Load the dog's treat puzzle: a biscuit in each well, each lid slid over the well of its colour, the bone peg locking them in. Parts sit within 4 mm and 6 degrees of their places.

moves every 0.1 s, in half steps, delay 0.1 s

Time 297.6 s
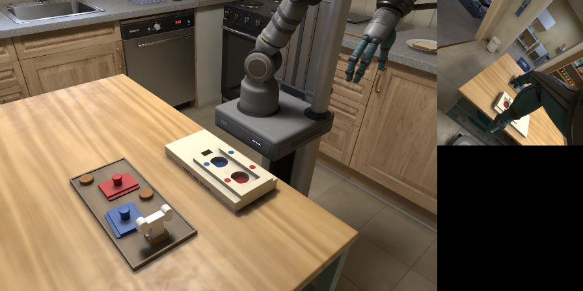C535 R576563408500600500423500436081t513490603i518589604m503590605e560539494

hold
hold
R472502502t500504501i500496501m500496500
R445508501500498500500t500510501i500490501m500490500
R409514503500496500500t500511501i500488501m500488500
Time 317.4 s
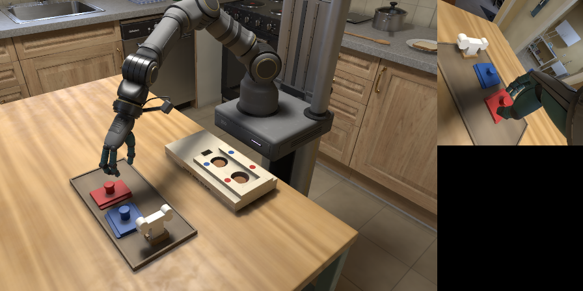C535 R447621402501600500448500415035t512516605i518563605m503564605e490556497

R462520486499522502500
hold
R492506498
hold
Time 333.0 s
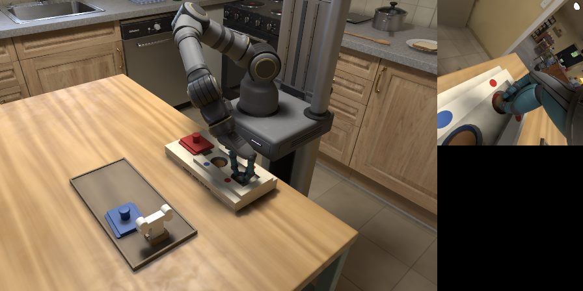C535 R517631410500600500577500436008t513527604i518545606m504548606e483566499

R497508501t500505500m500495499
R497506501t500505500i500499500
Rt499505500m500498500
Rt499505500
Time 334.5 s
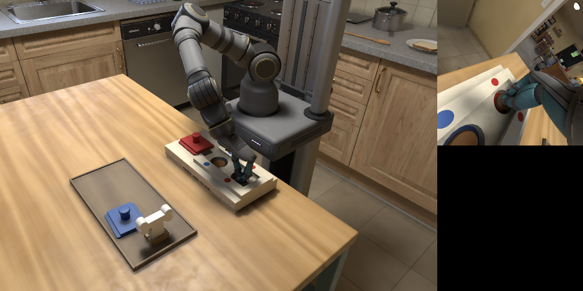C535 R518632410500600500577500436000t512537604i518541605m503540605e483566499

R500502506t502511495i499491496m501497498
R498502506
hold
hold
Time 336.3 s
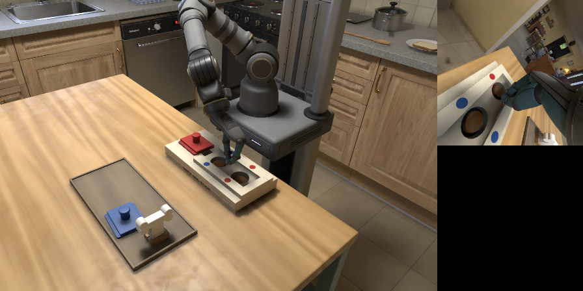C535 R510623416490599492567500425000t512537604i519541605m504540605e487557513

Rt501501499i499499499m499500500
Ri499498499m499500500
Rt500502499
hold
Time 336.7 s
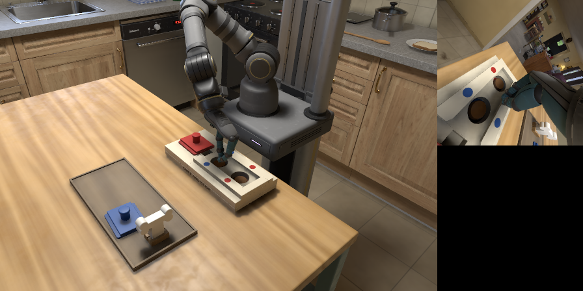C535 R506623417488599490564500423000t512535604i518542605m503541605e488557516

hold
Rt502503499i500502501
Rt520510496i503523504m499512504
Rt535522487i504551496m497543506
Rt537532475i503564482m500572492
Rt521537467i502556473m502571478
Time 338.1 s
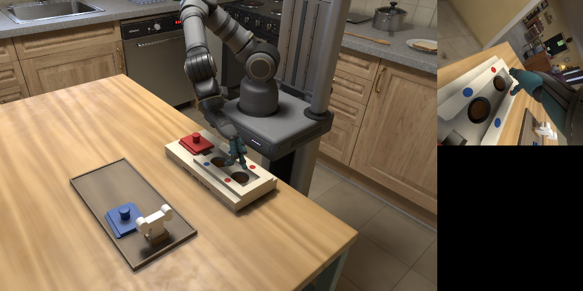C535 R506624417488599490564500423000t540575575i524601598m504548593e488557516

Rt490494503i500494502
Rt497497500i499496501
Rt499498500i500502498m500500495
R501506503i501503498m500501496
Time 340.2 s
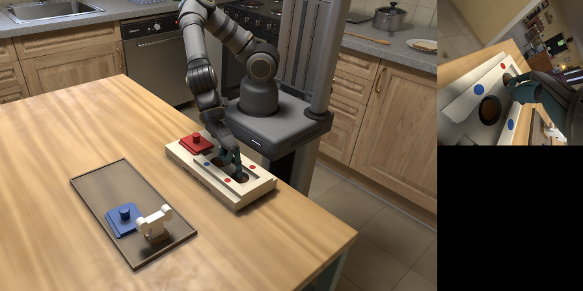C535 R507631418488599490564500423000t528566579i524589604m505534554e487558514

R497502501
hold
R498502499
R500502500
R499500502
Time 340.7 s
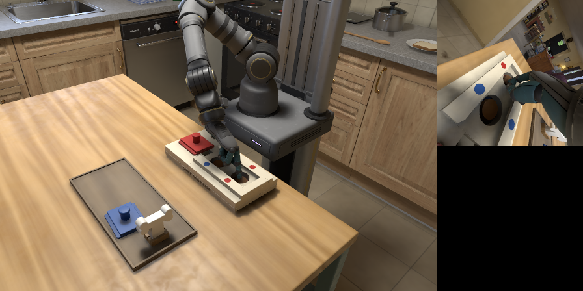C535 R507632418488599490564500423000t528566579i524589604m505534554e487558514

R499500504
R498500506
R498500506
R498500506i500503498
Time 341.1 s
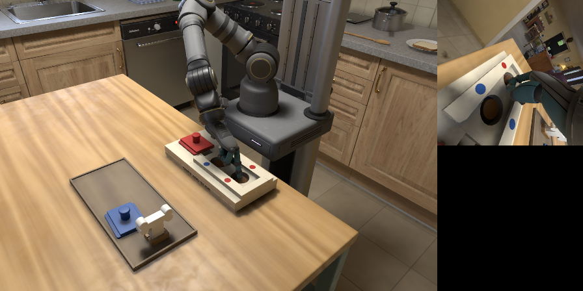C535 R507632418488599490564500423000t528566579i524589604m505534554e487558514

Ri500503498
R497502503i500503498
Ri500503498
R497502501i500503498
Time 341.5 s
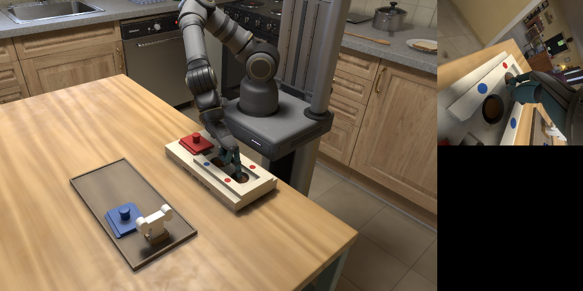C535 R507632419488599490564500423000t528566579i524589604m505534554e487558515

Ri501504497
Ri501504497
Ri501504496
hold
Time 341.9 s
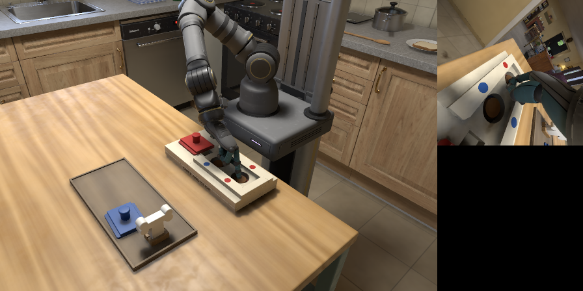C535 R506632419488599490564500423000t528566579i524590604m505534554e487558515

Ri501503496
R500500500i500501499
R500496500i500499501
R497472503i499497502
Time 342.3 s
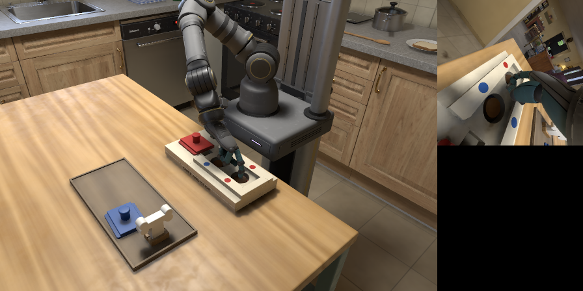C535 R506632419488599490564500423000t528566579i525593600m505534554e487558515

R494448506i500499501
R489436513
R486442519i500501500
R487460515
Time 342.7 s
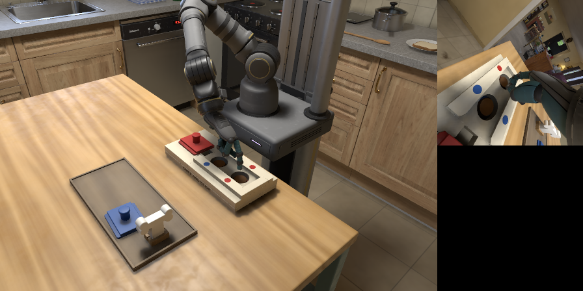C535 R506625420488599490564500423000t528566579i524592602m505534554e488557518

hold
hold
hold
hold
hold
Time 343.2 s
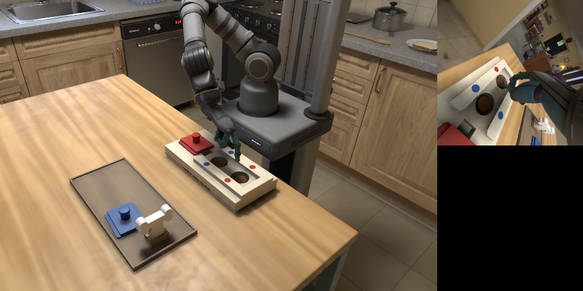C535 R504621422488599490564500423000t528566579i524592602m505534554e489557521

hold
R498500499
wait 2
Rt500499502m500500501
Rt499487513i498499501m500499511
Rt494461525i496497502m500509534
Rt490441524i494496503m499535548
Rt489439512i495495503m499554539
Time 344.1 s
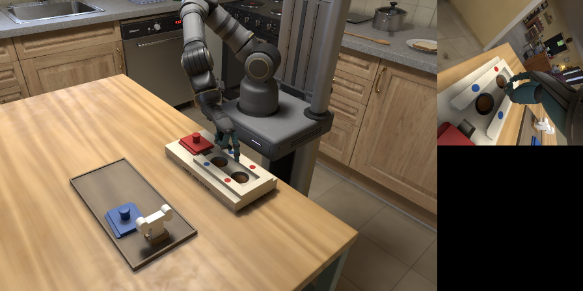C535 R504621422488599490564500423000t527553592i522592603m504532567e489557521

Rt490462502i497499501m499547518
Rt493477496i499500500
Rm500511499
hold
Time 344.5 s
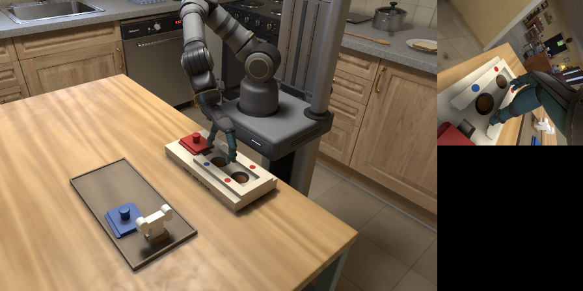C535 R504621422488599490564500423078t514496605i518589604m503585606e489557521

R493494508501502498500t500506500i500495501m500494499
R482480524504506495500t500511501i500489501m500489500
R466470548505512491500t500513501i500487501m500488500
R447468574507518490500t500511500i500489500m500488500
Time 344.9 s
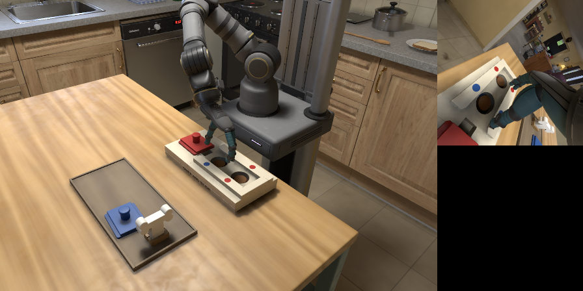C535 R503621423489599491563500423073t513497605i517583605m503583605e489557522

R436476591508522488500t500511500i500489500m500488500
R429486597511522487500t500511500i500489500m500488500
R439498586509520486500t500502500i501500500m500499500
R454510565507516490500t500506499i500498499m500499499
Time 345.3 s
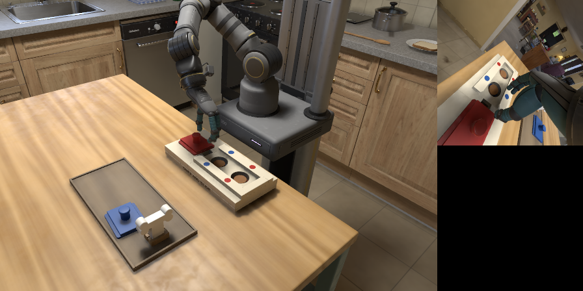C535 R494616436495600496555499416045t513510605i517568606m504568605e492558535

R471516539504512493500t500502500i500496500m500496500
R485512520t500503500i500495500m500495500
Ri500499500m500499500
R497502501t500508499i500495500m500499500
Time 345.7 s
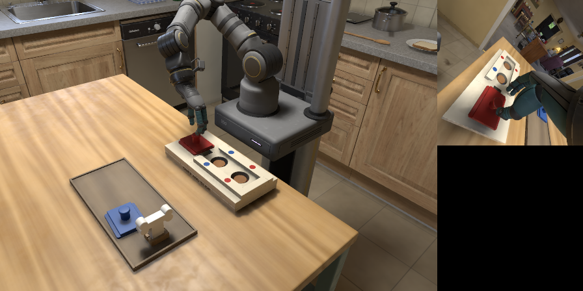C535 R489618445499600499548499412038t513514605i518565605m504564605e494560541

Rt500502500i500498500m500499500
Rt500506499i500494499m500496499
Rt500497500i500501500m500499500
hold
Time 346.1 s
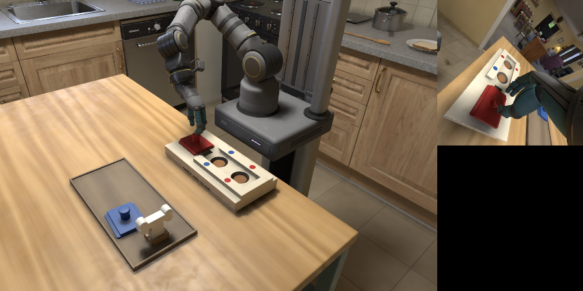C535 R488618445499600499548500412029t513519604i518560605m504562605e494560541

hold
hold
hold
R500516500501500498500
R501532498t500502500i500497500m500497500
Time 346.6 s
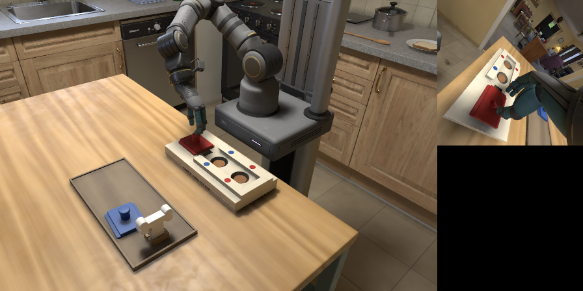C535 R488619445499600499548500412034t513516604i518563605m504563605e494560541

R501544498t500505500i500495500m500495500
R501544498i500495500
R500532500502500501500t500504500i500495500m500495500
Rt500504500i500495500m500495500
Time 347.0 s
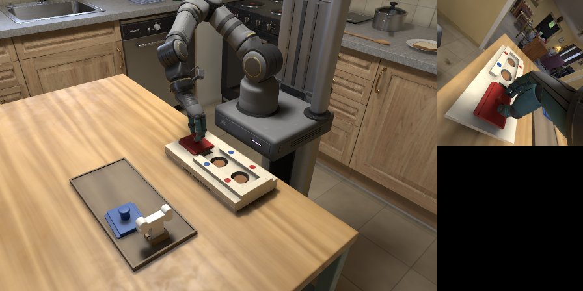C535 R489625445500600499548499412025t513520604i518558605m504558605e493562540

R500506500i500495500m500495500
Rt500504500i500494500m500495500
Rt500504500i500494500m500495500
Rt500499500i500499500m500495500
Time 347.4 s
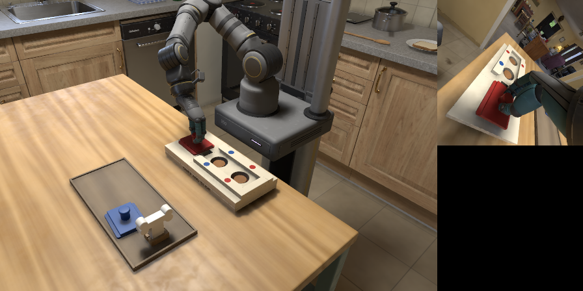C535 R489627445500600500548500412017t513523604i518553606m504552605e492562540

Rm500495500
Rt500503500i500496499m500500499
Rt501510498i500492498m500499499
Rt501513497i500491498
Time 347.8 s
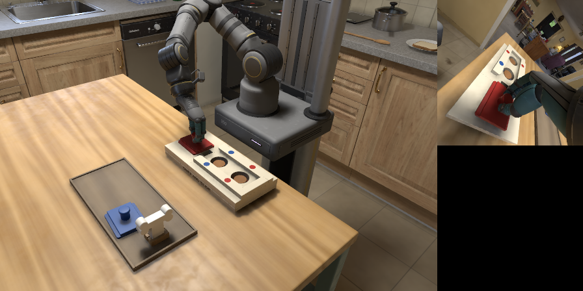C535 R489626445500600500548500412016t513522605i518551606m504549605e492562540

R500498500500498500500m500498499
R500494500499496502500m500497499
R501496496499496504500
R504502493
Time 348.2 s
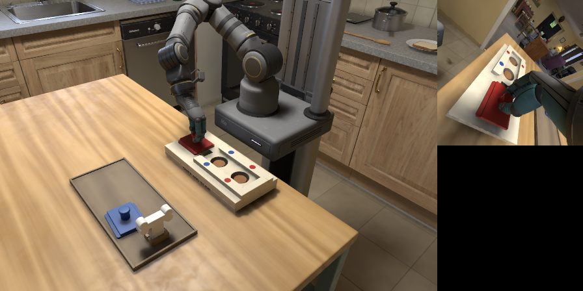C535 R489626445500600500549500413013t513524604i519550606m503549605e492562540

R511506487e492502491
R517506480
R521502473t501511497i498491497
R525502468t502512497
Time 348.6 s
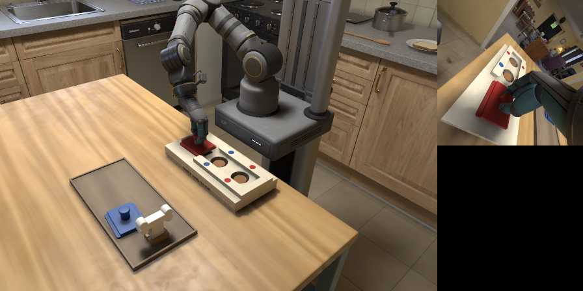C535 R491627442498600500549500413013t513524604i519550606m503549605e492562539

R524502472t502514496i499490496m500497499
hold
R507502492t502515496i499489496
hold
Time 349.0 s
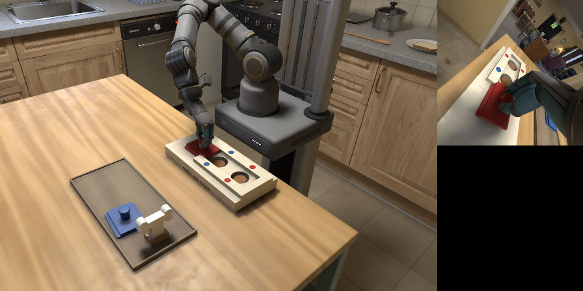C535 R494627438498600500549501413013t513524604i518550606m503549605e491560535

hold
hold
R517500480498500499500
R535500456497500497500
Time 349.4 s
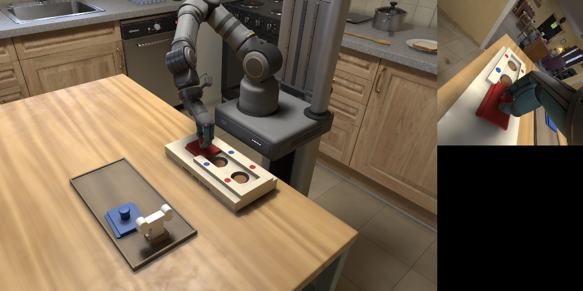C535 R494627438498600499549500413013t512524605i517550606m503549605e491560535

R557500432
R569500415
R578500407
R578500407
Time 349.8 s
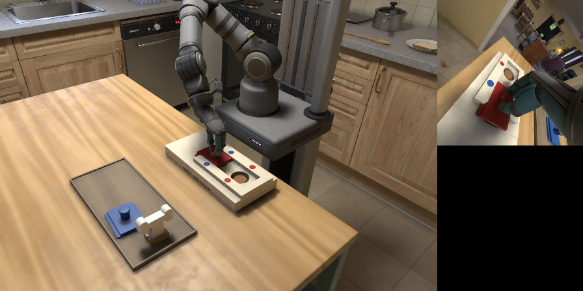C535 R503627427500600499549499413013t513524605i517550606m503549605e489558526

R571500415
R558500428
R545500445
R534500460t501511497i500492497m500498499
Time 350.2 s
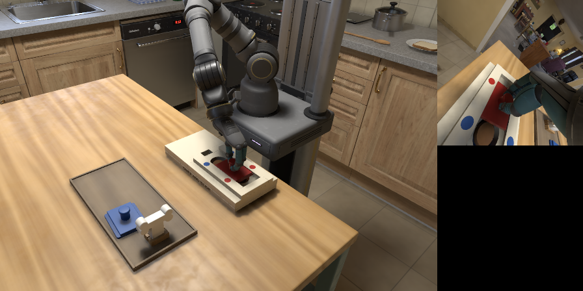C535 R514627414500600499549499413013t513524605i517550606m503549605e491553511

R520498477t500504499i500497499m500499500
R507496490t500499500i500501500m500501500
Rt500499500i500501500m500502500
Rt500498500i500502500m500502500
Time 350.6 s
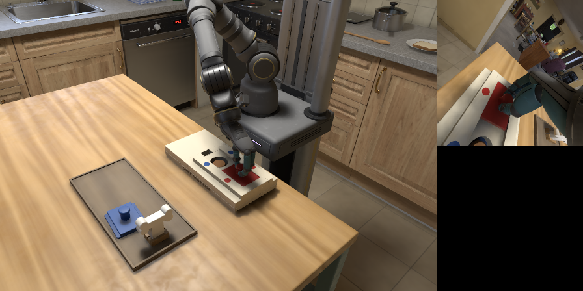C535 R518626410500600498549499413016t512522605i517551606m503550605e492552505

Rt500498500i500502500m500503500
Rt500495500i500507500m500507500
Rt500492500i500510500m500511500
Rt501495500
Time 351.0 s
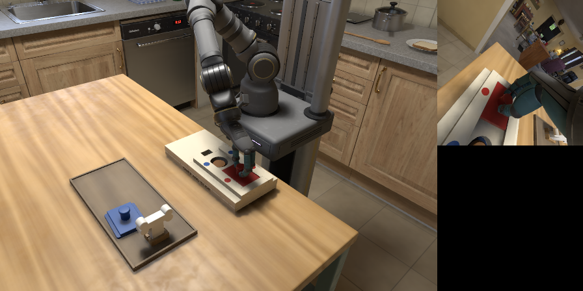C535 R517626410500600498549499413024t512519605i517556606m503555605e492552505

Rt501499500
R498498499t500502500i500500499m500501500
R485492493500506500500t500500499i500501500m500501500
R467486485500512500500t500499500i500501500
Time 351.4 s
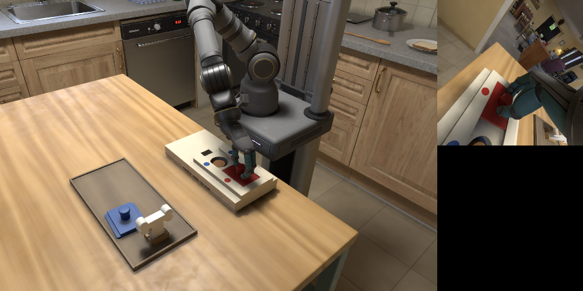C535 R517626410500600498549499413033t513516605i517562605m503562605e492552505

R438482472500518500500t500499500
R413482458500522500500
R395484448500526500500
R383486444502526501500
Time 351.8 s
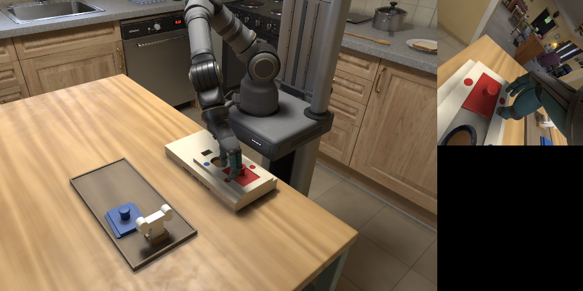C535 R507624405500600498540499409035t513515604i517563606m503563605e492553504

R380490443502526501500
R378492442500526500500
R378494442500526500500
R380496443500526500500
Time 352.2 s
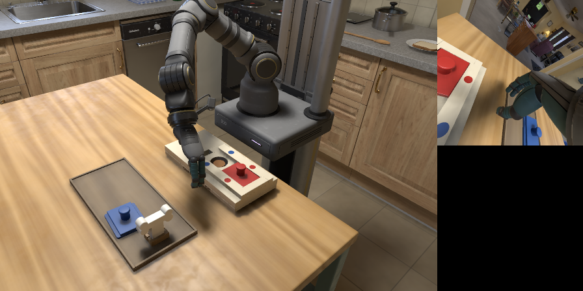C535 R488622396500600499527500404035t513515604i517563606m503563605e489558497

R380498443500526500500
R380500443500528500500
R394502450499524502500
R417504459499520502500e497558444
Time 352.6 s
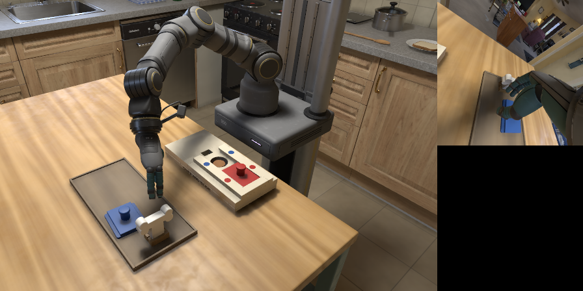C535 R468622386501600500512500401035t513515604i517563606m503563605e487566488

R440504464499514502500e487580456
R450508472499514502500e477606466
R459510485500514500500e478602476
R468508496e487570488
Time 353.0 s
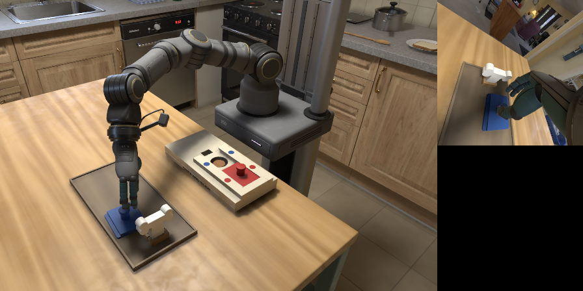C535 R459622380500600500505500400035t513515604i517563606m503563605e485578479

Re495532496
hold
hold
hold
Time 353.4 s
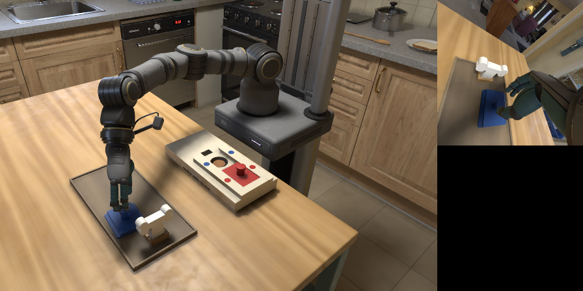C535 R456623380500600500500500400035t513515604i517563606m503563605e483587478

R499498502
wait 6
R496500501494502505500
R492502499490502512500
R492510499486502519500e482484536
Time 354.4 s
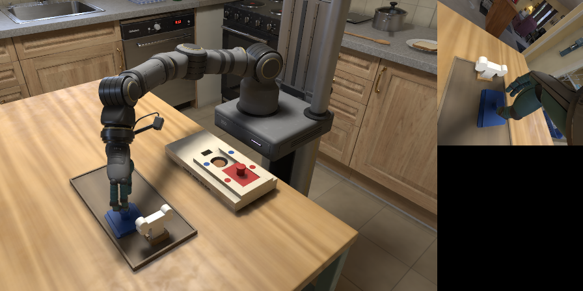C535 R455623380499600499500499400035t513515604i517563606m503563605e483587478

R494520500483502520500e482478543
R497530501487502515500e489476534
R497538503491502510500t500503500i500496500m500497500e493486523
R497538501t500505500i500494500m500495500e497496510
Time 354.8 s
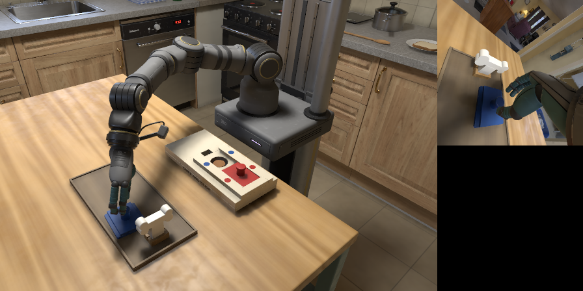C535 R454627380489599491499491400035t513516604i517563606m503563605e480584484

R497536501t500505500i500494500m500495500
R499524502t500505500i500493500m500495500
Rt500504500i500493500m500495500
Rt500504500i500493500m500495500
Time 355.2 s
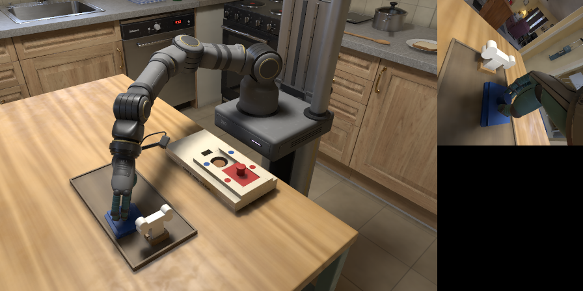C535 R454632380487599490499490401022t513521604i517555606m503556605e480584485

Rt500504500i500493500m500495500
Rt500499500i500498499m500495500
Rm500495500
Rm500494500
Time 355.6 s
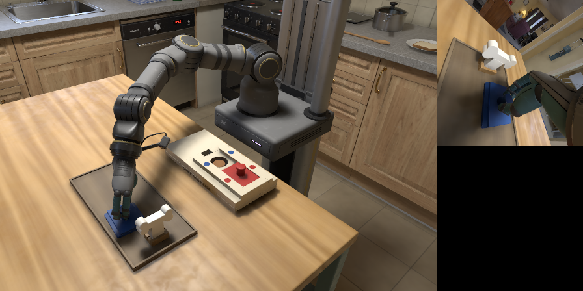C535 R454632380487599490499490401017t513522605i518551606m503551606e480584486

Rm500494500
Rt500506499i500497499m501499499
Rt501512497i500494498m501499498
R502490507t501516496i500492498m501498498
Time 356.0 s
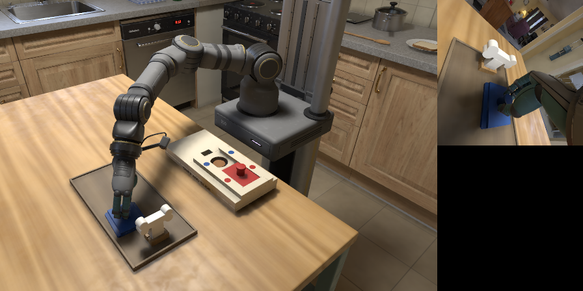C535 R454632380487599490499490401015t513522605i518550605m503548606e480584486

R509472519t501515496i500491497m500496497
R522456545500498500500t501509498i499493498m500496498
R537450575500496500500
R553454603t501510498
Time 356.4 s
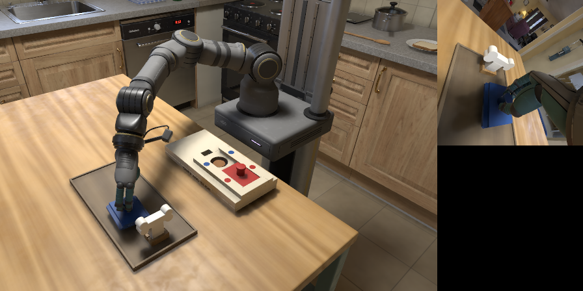C535 R456628384487599490500490401013t513523604i518550605m503548605e479581489

R561462620501496498500t501512497i500492497
R566468628501496498500t501513496i500491497
R568474631501494498500t501514496m500496498
R570478631e532458630
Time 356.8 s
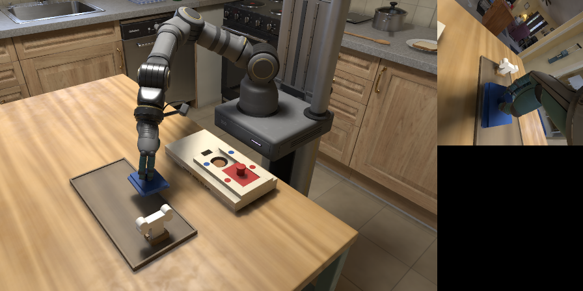C535 R465622402488599489502489401013t513524604i518550605m503548605e479570508

R568482631503494499500e539470628
R568486631e546482628
R568492631503494499500e554496628
R567498626e558510628
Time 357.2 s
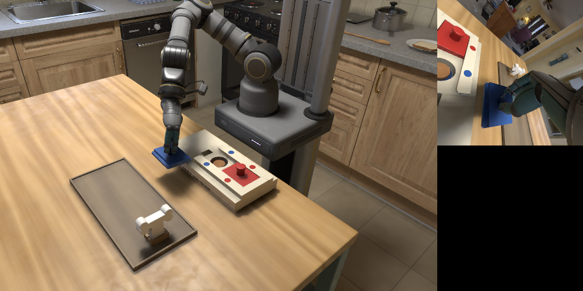C535 R477619423488599489504489401013t513524604i518550605m503548605e485564529

R564506621500494500500e562524622
R554516601e554530601
R538526573
R522524543501498498500
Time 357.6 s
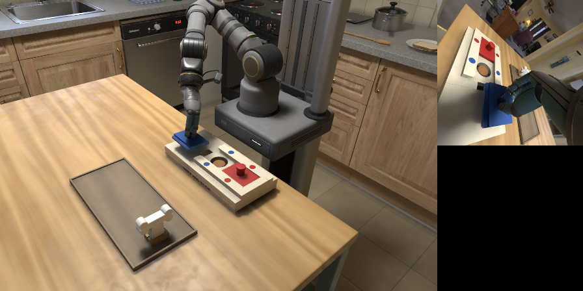C535 R487621442488599488507489401013t513524604i518550605m503548605e495566548

R510518520
Rt501509498i499493498m501498499
hold
hold
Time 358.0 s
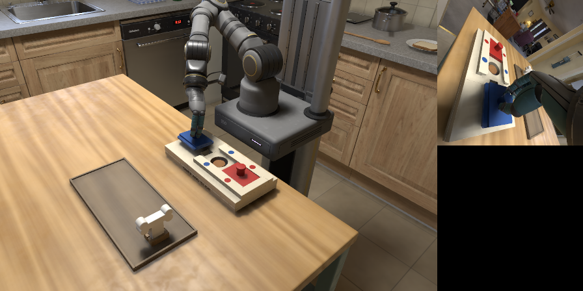C535 R489623445489599488507489401013t513523604i518550605m503548605e498569554

hold
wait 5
R497506495504500495500
R499514489507502490500
R502518486507502490500
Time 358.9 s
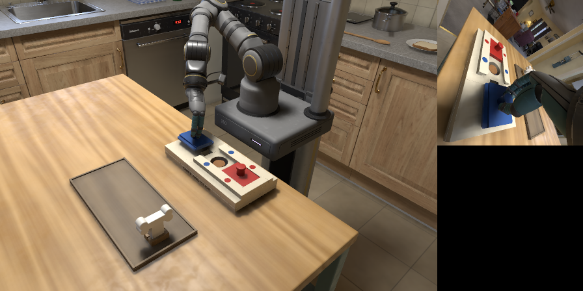C535 R489624445490599489507490401014t513523605i518550605m504548605e498569553

R505516485
R512510481
R518506476
R524502470t502511497i499492497
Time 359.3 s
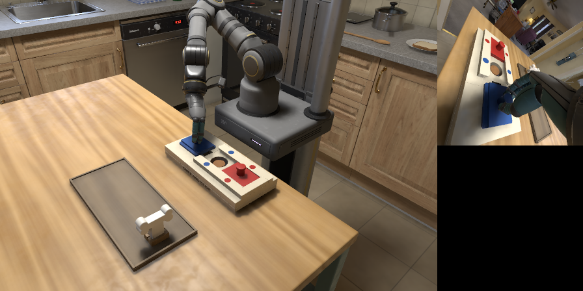C535 R490626443494599492506493400014t513523605i518550605m504548605e495567549

R525500468t502513497i499491497m500497499
R518500476t502514496i499491496
R511500487
hold
